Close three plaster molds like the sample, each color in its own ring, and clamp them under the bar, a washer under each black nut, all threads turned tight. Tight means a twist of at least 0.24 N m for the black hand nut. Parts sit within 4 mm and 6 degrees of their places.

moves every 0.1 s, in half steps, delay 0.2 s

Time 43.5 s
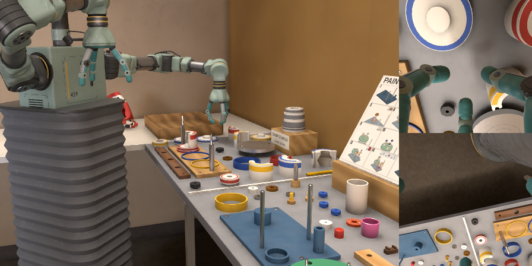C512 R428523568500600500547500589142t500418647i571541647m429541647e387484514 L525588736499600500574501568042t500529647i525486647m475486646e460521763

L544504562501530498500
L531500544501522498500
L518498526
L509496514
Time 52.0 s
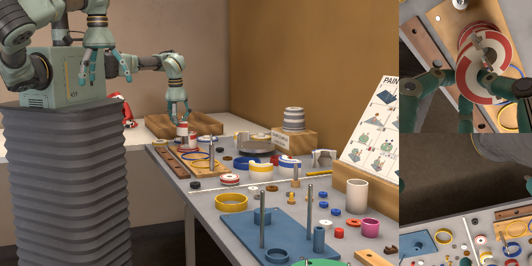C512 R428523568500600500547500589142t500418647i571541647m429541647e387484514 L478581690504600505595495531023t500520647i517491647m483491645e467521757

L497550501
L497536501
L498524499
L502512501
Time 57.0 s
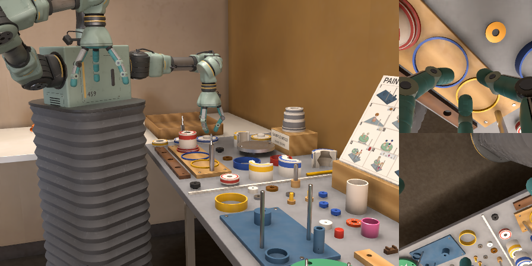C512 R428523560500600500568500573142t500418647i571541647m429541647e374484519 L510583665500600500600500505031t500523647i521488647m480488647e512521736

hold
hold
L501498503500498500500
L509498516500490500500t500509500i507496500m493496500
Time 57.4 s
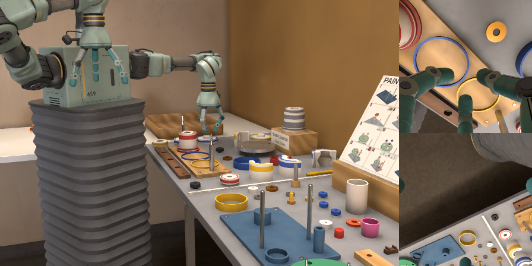C512 R427523560500600500568500573142t500418647i571541647m429541647e374484519 L509582665500600500600500505031t500523647i521488647m480488647e512521736

L522500535500480500500t500517500i514491500m485492500
L542500561500466500500t500524500i520488500m479488500
L561502585500452500500t500526500i523486500m477487500
L579504608500438500500t500525499i523487499m477487499
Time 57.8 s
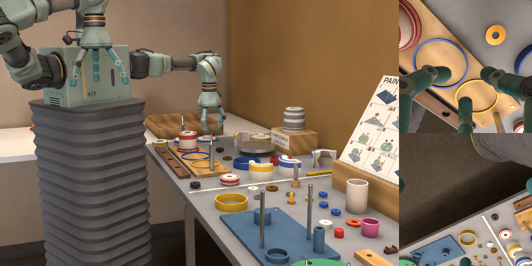C512 R427523560500600500568500573142t500418647i571541647m429541647e374484519 L511583667500600500600500508046t500532647i526485647m474485647e511521737

L591506623500428500500m484491499
L597506633501422498500
L599506637501420498500
L600504639501420498500m499499500e453494541
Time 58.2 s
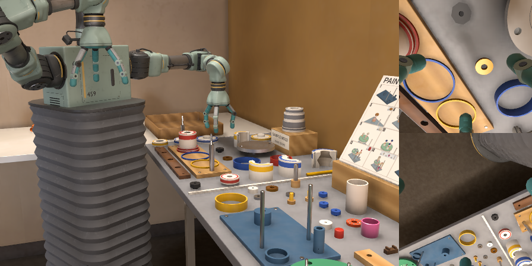C512 R427523560500600500568500573142t500418647i571541647m429541647e374484519 L521583680499600500594501535106t500562647i552470647m447470647e502519748

L601504638501420498500
L601504638501420498500
L601506638501420498500
L600506639501420498500
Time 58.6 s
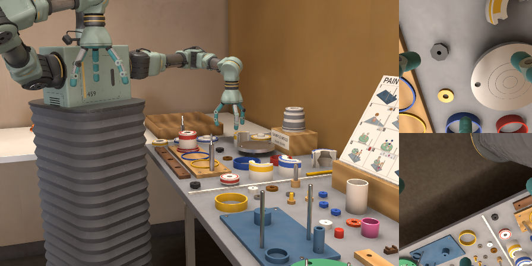C512 R427523560500600500568500573142t500418647i571541647m429541647e374484519 L537585701500600500572501570113t500564646i555468646m444468646e493517755

L600508639501420498500
L599510637501422498500
L597516633501424498500
L592528626501426498500
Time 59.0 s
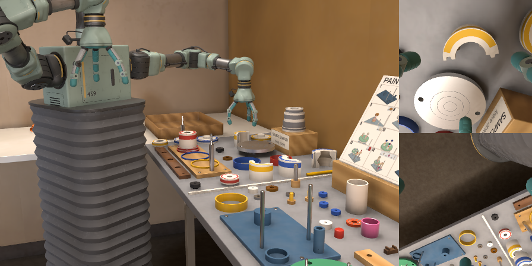C512 R427523560500600500568500573142t500418647i571541647m429541647e374484519 L552586721499600500538501593113t500564646i555468646m444468646e492517756

L584540615503432499500
L568548593501444498500
L551552570503458499500
L532550546501474498500
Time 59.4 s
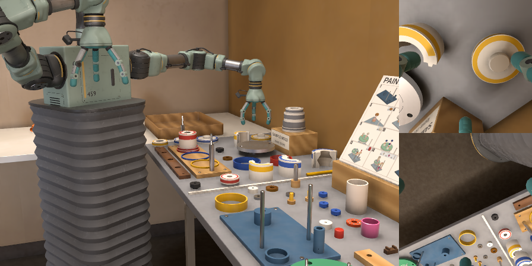C512 R427523560500600500568500573142t500418647i571541647m429541647e374484519 L567590740499600499500501600113t500564646i555468646m444468646e498518751

L519544528501484498500
L509536516
L502528508501494498500
L500518504
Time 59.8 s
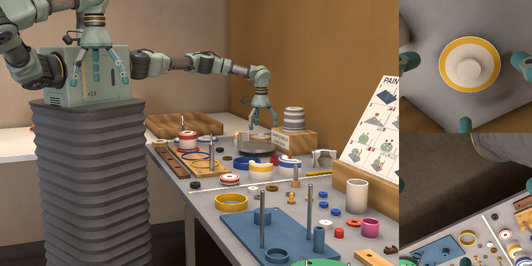C512 R427523560500600500568500573142t500418647i571541647m429541647e374484519 L574598749499600499482501598113t500565646i555468646m444468646e505522744

hold
hold
hold
hold
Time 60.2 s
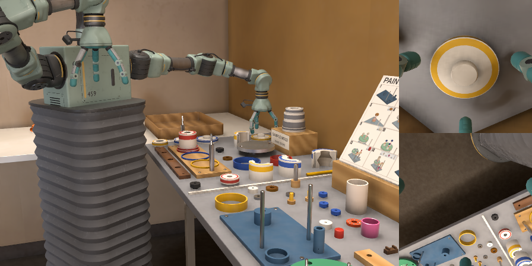C512 R427523560500600500568500573142t500418647i571541647m429541647e374484519 L574602750500600500479500598113t500565646i555468646m444468646e507523742

L496502498
L495508497
L495520497
L495530497
L496536498
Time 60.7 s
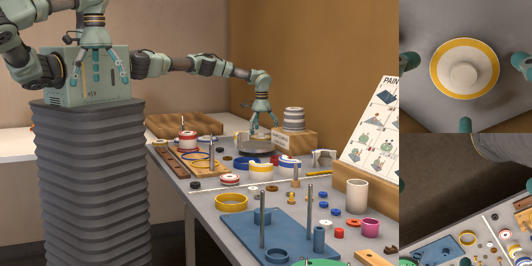C512 R427523560500600500568500573142t500418647i571541647m429541647e374484519 L574603750500600500479500598113t500564646i555468646m444468646e507524742

L498534499
L498526499
L496518500
L496508500
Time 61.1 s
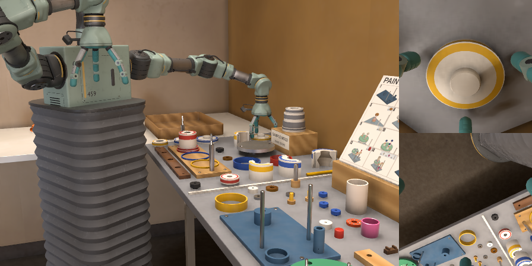C512 R427523560500600500568500573142t500418647i571541647m429541647e374484519 L574608750500600500479500598113t500565646i555468646m444468646e508525741

hold
hold
hold
hold
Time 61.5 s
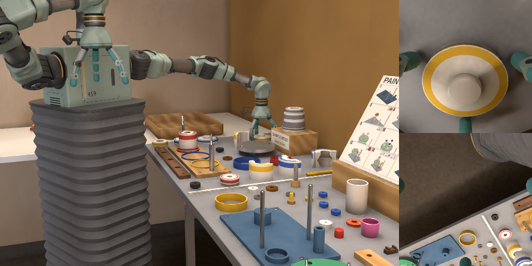C512 R427523560500600500568500573142t500418647i571541647m429541647e374484519 L574611750500600500479500598113t500564646i555468646m444468646e509527740

hold
Lt500494500i495503500m505503500
hold
Li495503500m505503500
Li495503500m505503500
Li495503500m505503500
Lt500498500i495503500m505503500
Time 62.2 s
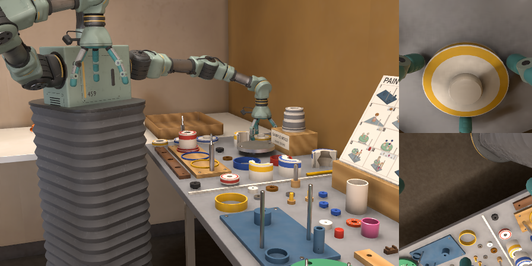C512 R427523560500600500568500573142t500418647i571541647m429541647e374484519 L574611750500600500479500598102t500559646i551471646m449470646e509527740

Lt500496500i499500500m505503500
Lt500496500m501500500
Lt500500501i499500500m501500500
Lt500494501i489506500m509505500
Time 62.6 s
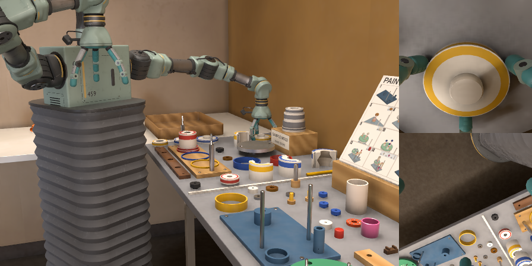C512 R427523560500600500568500573142t500418647i571541647m429541647e374484519 L574611750500600500479500598095t500557646i548473646m453473646e509527740

Lt500487500i481511498m518511498
Lt500482498i475514496m525514496
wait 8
L496484498
L495472497500502500500
L494450494
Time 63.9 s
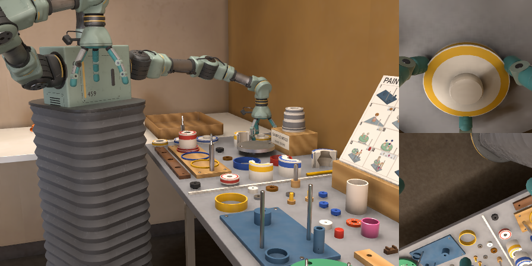C512 R427523560500600500568500573142t500418647i571541647m429541647e374484519 L574611750500600500479500598091t500555647i546473646m454474646e509527740

L491432491501506498500
L484414480500510500500
L475404466500518500500
L463402446500528500500
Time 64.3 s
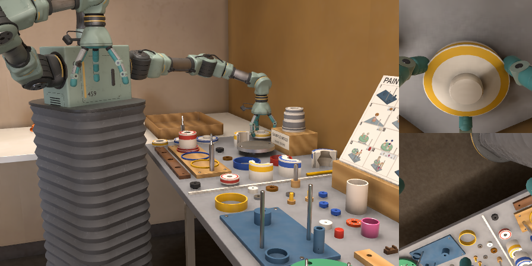C512 R427523560500600500568500573142t500418647i571541647m429541647e374484519 L574604749500600500481500598091t500555647i546473646m454474647e507524742

L453408427500536500500
Re504502500 L439424406501548498500e455486542
L428440389500558500500
L418460373500566500500
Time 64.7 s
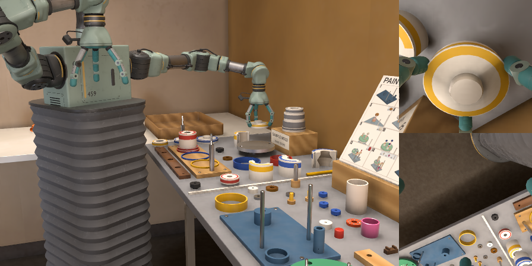C512 R427523560500600500568500573142t500418647i571541647m429541647e374484519 L569591741500600500494500600091t500555647i546473646m454474647e501519749

L410476362500570500500
L405488354500574500500
L403496351500576500500
L403500351499578502500
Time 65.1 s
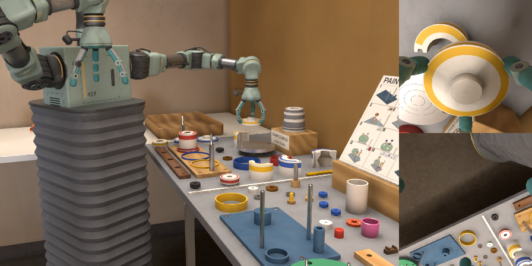C512 R427523560500600500568500573142t500418647i571541647m429541647e374484519 L558585723500600500527500596091t500555647i546473646m454474647e495518754

L402500348499578502500
L403502351499578502500
L403502351499576502500
L403500351499576502500
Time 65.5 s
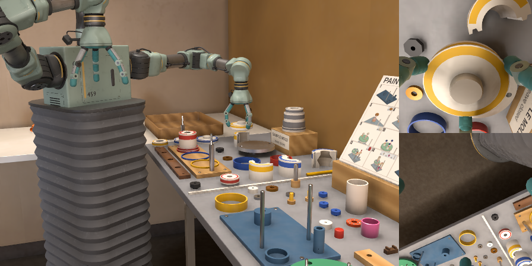C512 R427523560500600500568500573142t500418647i571541647m429541647e374484519 L544586701501600501562499579091t500555647i546473646m454474647e496517753

L403500351499576502500
L401500350499578502500e581522407
L403502351499578502500e585522391
L403504351500576500500e587520374
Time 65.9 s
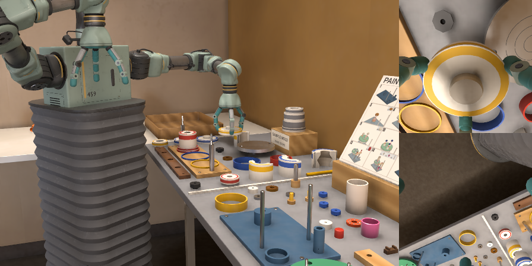C512 R427523560500600500568500573142t500418647i571541647m429541647e374484519 L530586678500600501587500549091t500555647i546473646m454474647e504520745

L404508352500576500500
L408516358500574500500
L414524368499568502500
L428532392499556502500
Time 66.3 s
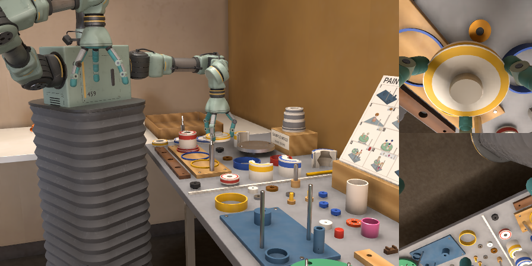C512 R427523560500600500568500573142t500418647i571541647m429541647e374484519 L516588656500600501599500511091t500555647i546473646m454474647e517523729

L443536420499542502500
L464534449498528499500
L478530470498516499500
L488524484
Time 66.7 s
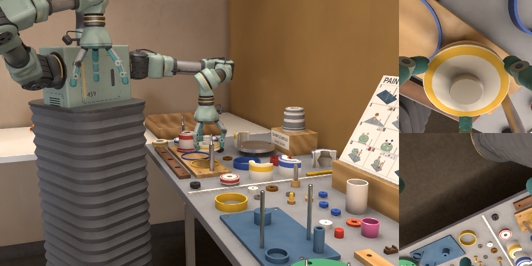C512 R427523560500600500568500573142t500418647i571541647m429541647e374484519 L506593640500600501598501482091t500555647i546473646m454474647e525528708

L493518492
L496512498
hold
Lm524512496
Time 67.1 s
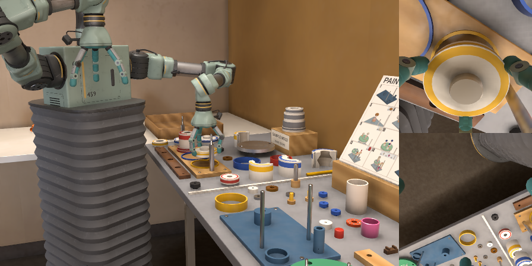C512 R427523560500600500568500573142t500418647i571541647m429541647e374484519 L504597637500600500597500477091t500555647i546473646m454474647e526531703

hold
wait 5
L498506504
L498516504
L497526505
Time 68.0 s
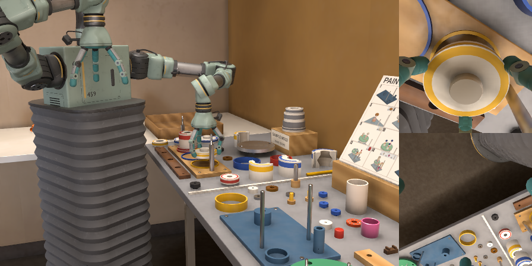C512 R427523560500600500568500573142t500418647i571541647m429541647e374484519 L504598637500600500597500477091t500555647i546473646m454473647e526531703

L498532504
L496532503
L497528501
L497522501
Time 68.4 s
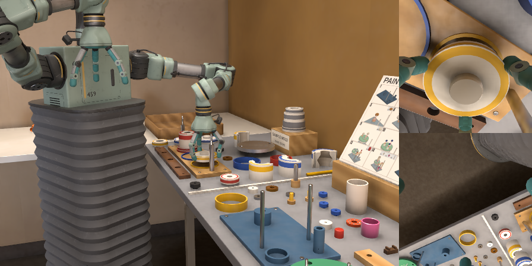C512 R427523560500600500568500573142t500418647i571541647m429541647e374484519 L504602638500600500597500477091t500555647i546473646m454473647e526533704

L497518501
L497512501
L497510501
hold
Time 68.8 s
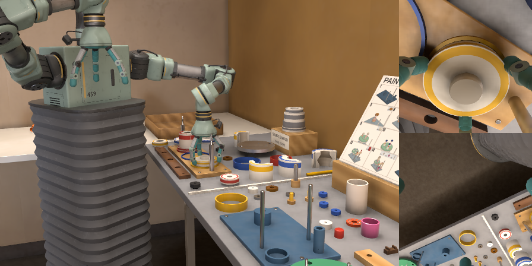C512 R427523560500600500568500573142t500418647i571541647m429541647e374484519 L504606638500600500597500477091t500555647i546473646m454473647e525535703

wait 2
Lt500488499i482509498m518509498
Lt500496500i494503500m506503500
L497498501t500501500i501500500m499500500
Lt500502500i502499500m498499500
L497496501t500503500i502499500m498498500
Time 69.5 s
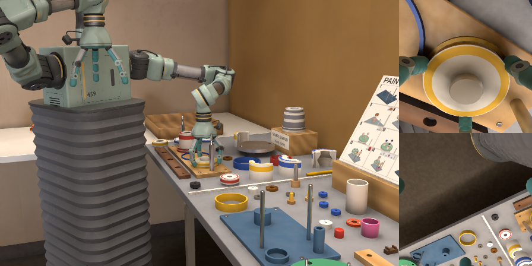C512 R427523560500600500568500573142t500418647i571541647m429541647e374484519 L504607638500600500597500477095t500556646i548473646m453473646e525536703

L500494500t500504500i503498500m497498500
L500490500t500508500i507495500m492496500
L500484500t500506500
L497472501t500503500i506496500
L497460501i502499500
L497450501
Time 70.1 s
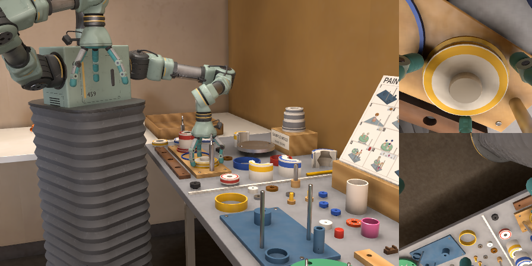C512 R427523560500600500568500573142t500418647i571541647m429541647e374484519 L504606638500600500597500477110t500564647i554469647m446469647e525536703

L497446501
L497452501
L497462501
hold
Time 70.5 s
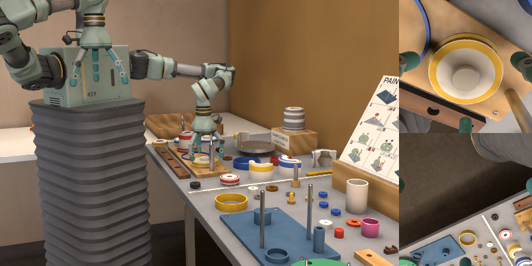C512 R427523560500600500568500573142t500418647i571541647m429541647e374484519 L504600638500600500597500477112t500564647i556468647m444468646e526533704

hold
hold
hold
hold
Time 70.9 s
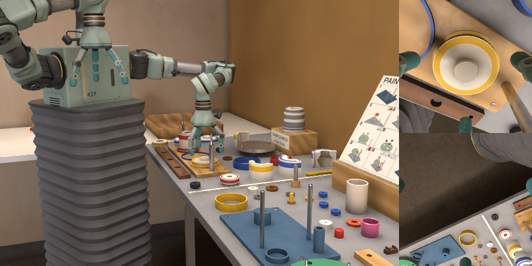C512 R427523560500600500568500573142t500418647i571541647m429541647e374484519 L504596638500600500597500477112t500564647i556468647m444468646e526531704

L519496503t500494500i496503500m505502500
L542494506
L577494514i496503500m505503500
L606492518i497502500
L634492521i498501500
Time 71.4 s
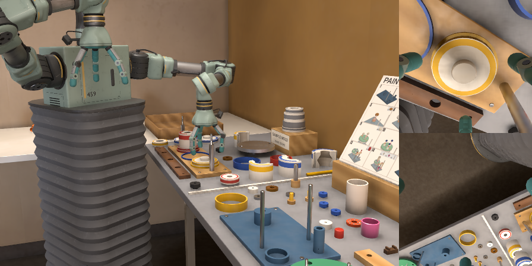C512 R427523560500600500568500573142t500418647i571541647m429541647e374484519 L506595638500600500597500477105t500560647i553470647m448470646e526530705

L654490525500498500500t500502500i497501500m503501500e494478528
L661490525498480499500t500495500i490505500m510505500e497482514
L660490526498458499500t500498500i496502500m503502500e501482503
L654490525499428497500t500499500i502499500m497499500e505494487
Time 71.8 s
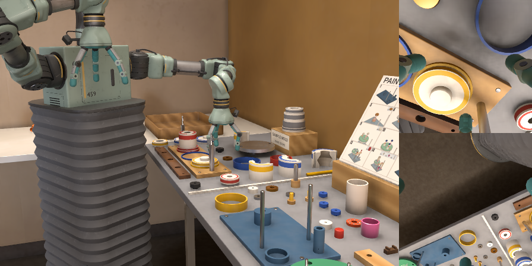C512 R427523560500600500568500573142t500418647i571541647m429541647e374484519 L523595640499600500597501477100t500559647i550471646m450471646e525528710

L648492524501406498500
L643494522501390498500
L638498521501384498500
L634508521501384498500
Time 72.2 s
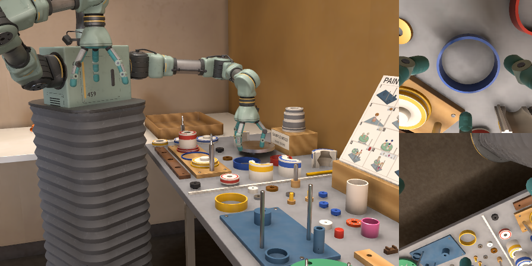C512 R427523560500600500568500573142t500418647i571541647m429541647e374484519 L547594644499600500600501505096t500557647i548472647m452472647e525526710

L625516521501390498500
L603526519501408498500
L578530515501430498500
L550530508501454498500
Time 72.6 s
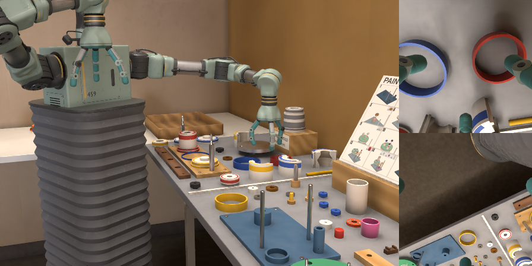C512 R427523560500600500568500573142t500418647i571541647m429541647e374484519 L568595647499600500580501560098t500557647i549472647m450472646e526528703

L529526504499472497500
L514520503
L506518501499492497500
hold
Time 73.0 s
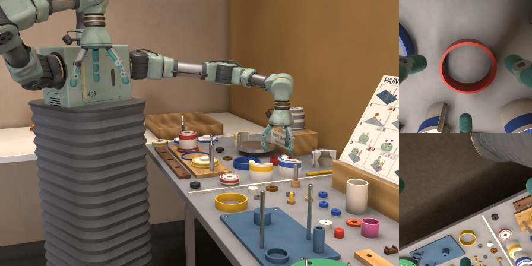C512 R427523560500600500568500573142t500418647i571541647m429541647e374484519 L578600649499600500558501582098t500557647i549472647m450472646e527531697

hold
hold
hold
hold
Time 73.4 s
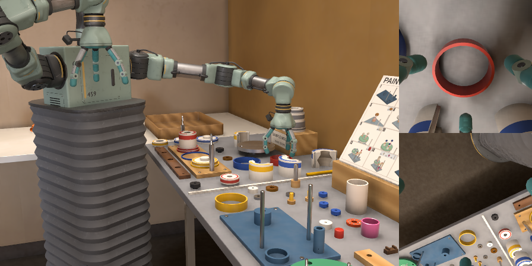C512 R427523560500600500568500573142t500418647i571541647m429541647e374484519 L580602649500600500555500584098t500557647i549472647m450472646e527532696

L493502501
L490508502
L490520502
L492530502
L493534501
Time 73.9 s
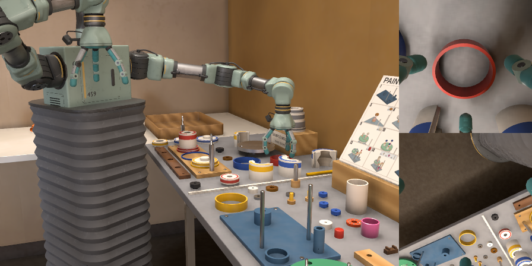C512 R427523560500600500568500573142t500418647i571541647m429541647e374484519 L579603649500600500555500584098t500557647i549472647m450472646e527533696

L496534500
L496526500
L496518500
hold
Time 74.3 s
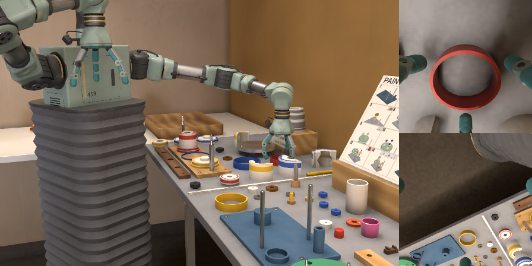C512 R427523560500600500568500573142t500418647i571541647m429541647e374484519 L579608649500600500555500584098t500557647i549472647m450472646e527535696

hold
L498500499
L498498499
hold
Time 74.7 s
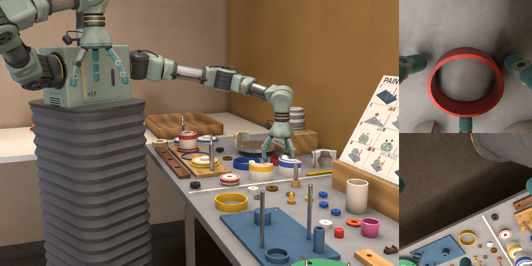C512 R427523560500600500568500573142t500418647i571541647m429541647e374484519 L578610649500600500555500584098t500557647i549472647m450472646e527536695

hold
Lt500495500i496502500m504502500
Lm505502500
Li496503500m505502500
Lt500498500i496503500m505503500
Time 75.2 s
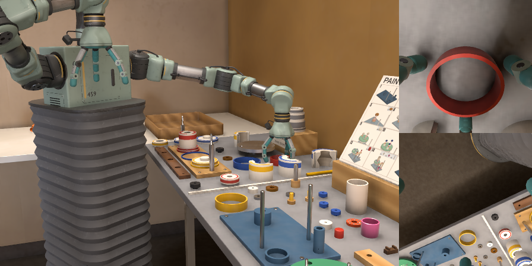C512 R427523560500600500568500573142t500418647i571541647m429541647e374484519 L579611649500600500555500584094t500555647i548472647m452472646e527537695

Li496503500m504503500
Lt500497500i495502500m504503500
Lt500496500i495502500m504503500
Lt500495500i495502500m505502500
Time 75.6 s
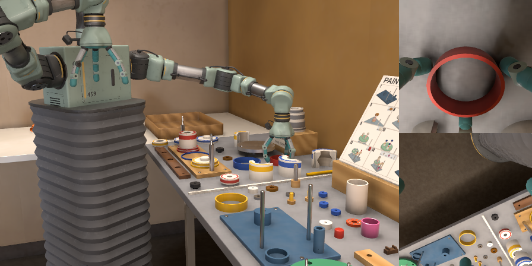C512 R427523560500600500568500573142t500418647i571541647m429541647e374484519 L579611649500600500555500584084t500552647i543476647m457475646e527537695

Lt500498500i497502500m504501500
Lt500493499i490506499m510505499
Lt500487498i483510497m517510497
Lt500486498i481510496m518511496
Li482510496
hold
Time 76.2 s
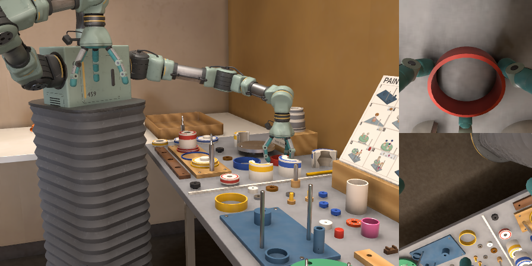C512 R427523560500600500568500573142t500418647i571541647m429541647e374484519 L579611649500600500555500584079t500549646i541477647m459477647e527537695

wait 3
L496494500
hold
hold
L496496500
hold
hold
L496490500
L495480502500502500500
L489468503500504500500
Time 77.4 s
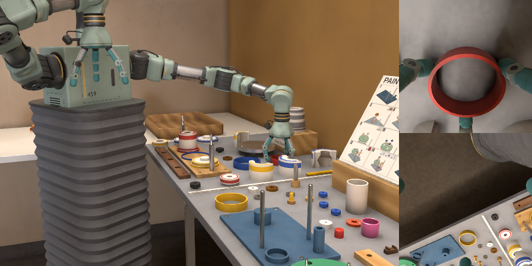C512 R427523560500600500568500573142t500418647i571541647m429541647e374484519 L578611649500600500555500584079t500549647i540477647m459477647e527537695

L482458508500508500500
L461442518500518500500
L438430531500528500500
L407420543500544500500
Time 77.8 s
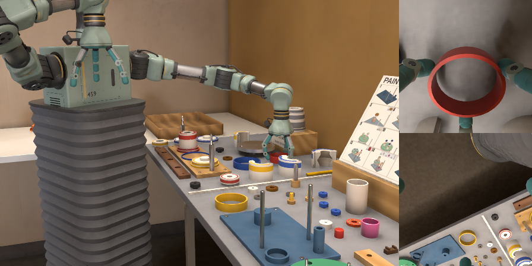C512 R427523560500600500568500573142t500418647i571541647m429541647e374484519 L578608649500600500556500583079t500549647i540477647m459477647e527535697

L381418557502556501500
L361420566502566501500
L351426572502572501500
L351434570502570501500
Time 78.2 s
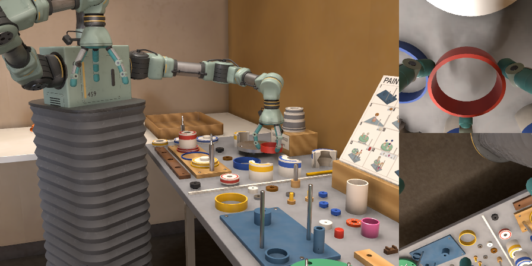C512 R427523560500600500568500573142t500418647i571541647m429541647e374484519 L567597654500600500570500571079t500549647i540477647m459477647e524529710

L361440566501566503500
L379450558501558503500
L398458548501548503500
L422468536499538502500
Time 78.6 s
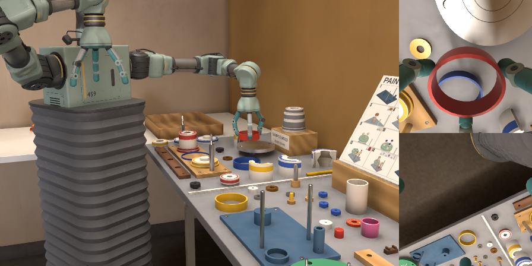C512 R427523560500600500568500573142t500418647i571541647m429541647e374484519 L546587664501600500590499543079t500549647i540477647m459477647e517523728

L444476525499526502500
L465484515500516500500
hold
hold
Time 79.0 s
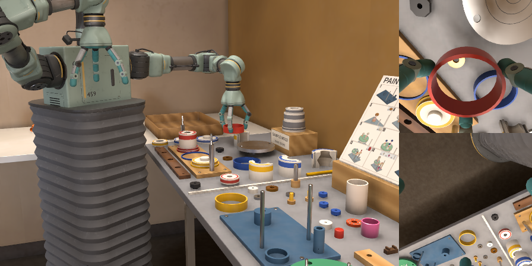C512 R427523560500600500568500573142t500418647i571541647m429541647e374484519 L533582671500600500598500521079t500549647i540477647m459477647e511521738

hold
hold
B500499501
B498494510
B495485527
